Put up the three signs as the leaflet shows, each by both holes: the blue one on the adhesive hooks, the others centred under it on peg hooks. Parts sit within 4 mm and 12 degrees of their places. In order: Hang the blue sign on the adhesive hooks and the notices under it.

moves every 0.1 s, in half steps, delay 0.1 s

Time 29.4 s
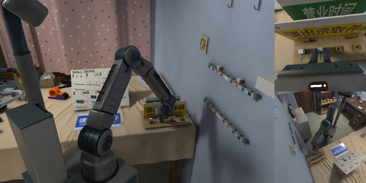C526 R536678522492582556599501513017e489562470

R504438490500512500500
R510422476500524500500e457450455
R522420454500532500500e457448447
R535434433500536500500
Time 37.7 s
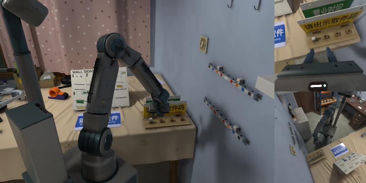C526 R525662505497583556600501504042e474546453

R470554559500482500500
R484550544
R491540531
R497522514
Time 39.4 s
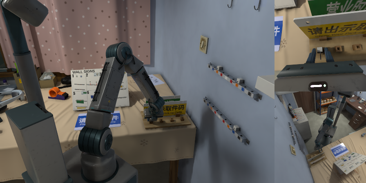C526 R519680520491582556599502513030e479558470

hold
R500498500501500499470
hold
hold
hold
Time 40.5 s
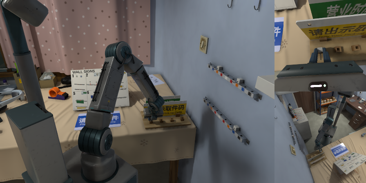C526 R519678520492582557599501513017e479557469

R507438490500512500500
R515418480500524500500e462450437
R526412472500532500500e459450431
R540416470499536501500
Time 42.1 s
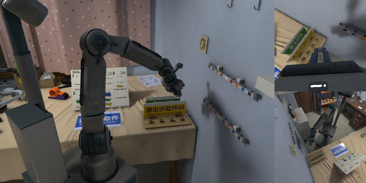C526 R557624496542582538567501426017e460538439

R560486462500542500500
R560488462499542499500
R560488462499542499500
R560488462499542499500
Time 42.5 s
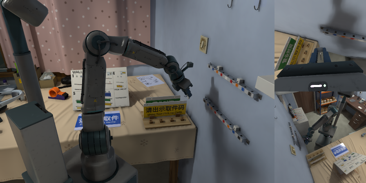C526 R569621488551582524542500409017e459542450

R562490463500540500500
R561494469500536500500
R564504480500524500500
R565512493499514499500e549536542
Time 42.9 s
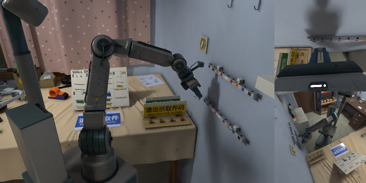C526 R581620481556583510517500401017e463550463

R555516500e545528529
R537512504e532520516
R518506502501500499500
hold
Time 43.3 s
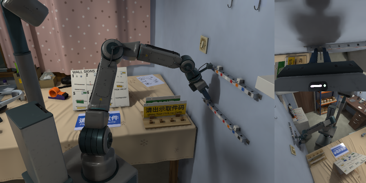C526 R591622481556582507513499401017e471556470

hold
hold
hold
R506504500
R508508500501500501500
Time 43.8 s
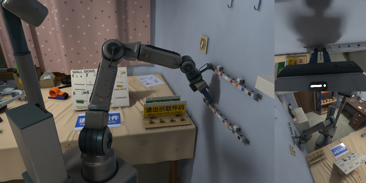C526 R591622481557582507513500401017e472556470

R510510502
R507508502
R506506500
R506504500
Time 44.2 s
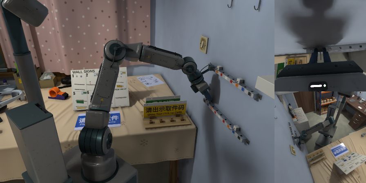C526 R593624481556582508513501401017e474557470

R506504500
R507504502
R504508502
R501508499
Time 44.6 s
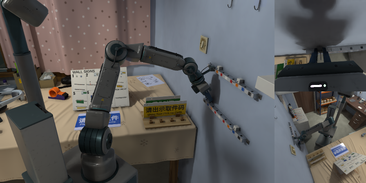C526 R594625482556583508513501401017e476557470

R500512500
R499512499
R499514499
R499512499
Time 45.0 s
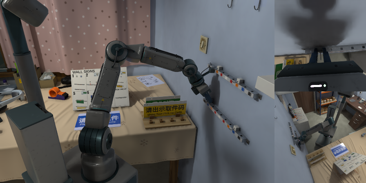C526 R594627481556582508513500401017e476558471

hold
hold
R499502501500500500515
hold
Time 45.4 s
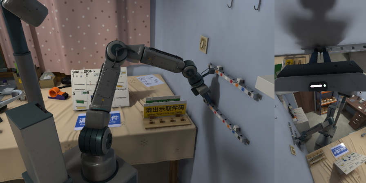C526 R594628481556582508513501401017e476558471

R500502500
hold
hold
hold
R492488500
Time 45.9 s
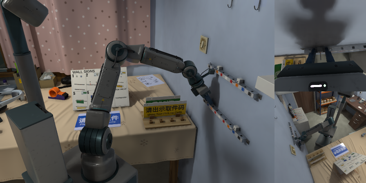C526 R594629481556582508513501401032e476558471

R482478498
R458470493
R436472494
R421482507500500506500e431482491
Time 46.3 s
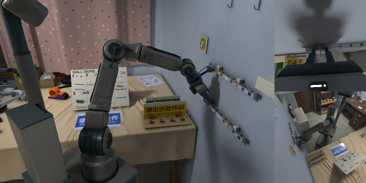C526 R588624481556582508513501401032e468554468

R415500527498500513500
R424518556498500521500
R432530579498500527500
R440536594498500530500
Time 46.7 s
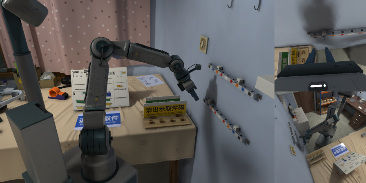C526 R574624486550586508513501401032e460553469

R440536596498498532500
R441534595498498532500e513536540
R441534595499498531500e518538541
R441534598499500531500e520540539
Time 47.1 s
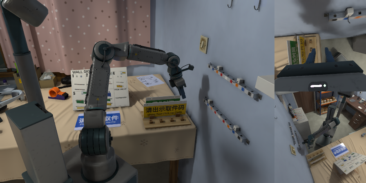C526 R562631505531595507513503401032e461560476

R443532596499500531500e528540535
R446532594499498531500e533544535
R447536589498498530500
R459548570500498523500
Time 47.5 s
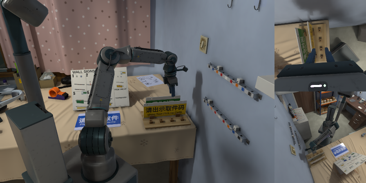C526 R550638524510599506513504401032e465568484

R474558548501500516500
R487554524
R494544508
R499524501
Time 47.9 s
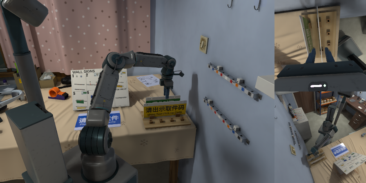C526 R544648535498600505513505401032e470576489

hold
hold
hold
R501508499500500500496
R500518497499500501492
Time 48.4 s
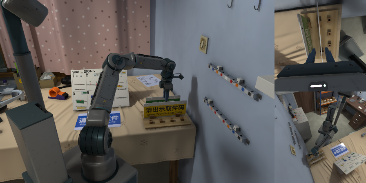C526 R544651535498600505513506401032e470576490

R500532497
R499538499
R500536497
R500526497e498514510
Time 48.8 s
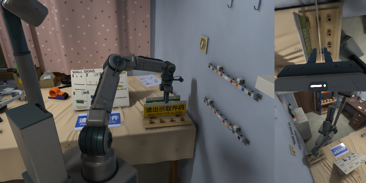C526 R544657535497600505513505401024e470578491

hold
R500504500500500500497
hold
R500500500500500500477
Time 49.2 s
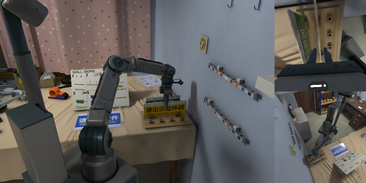C526 R544660535497600505513505401023e470580492

hold
hold
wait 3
R500492500
R500484500
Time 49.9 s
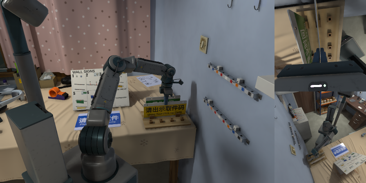C526 R544660535498600505513505401003e470580492

R501474499
R501470499
R501466499
R497462497500502500500
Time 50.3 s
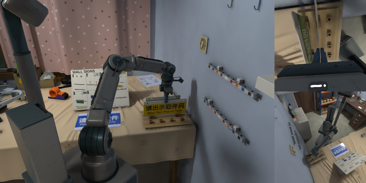C526 R544656535498600505513505401003e470578491

R480450491500510500500
R465442481501522499500
R474448458500532497500e454460478
R494464436501538499500e465466478
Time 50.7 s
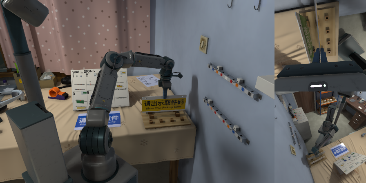C526 R541647533498600505506505400003e466573488

R513476421500540500500
R516478415501542499500
R517480414500542497500
R519482416500540497500
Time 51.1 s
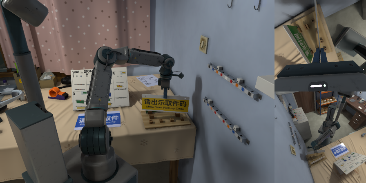C526 R541640519501600506478506403003e460566483

R520480414501540499500e490482481
R517480414501542499500
R519480416501542499500
R522480416500542497500
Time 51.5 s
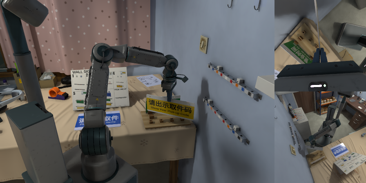C526 R545637501504600507451508413003e458561478

R530482416500542497500
R537482417501540499500
R548482418501540499500e533502499
R557480418501542499500e541506505
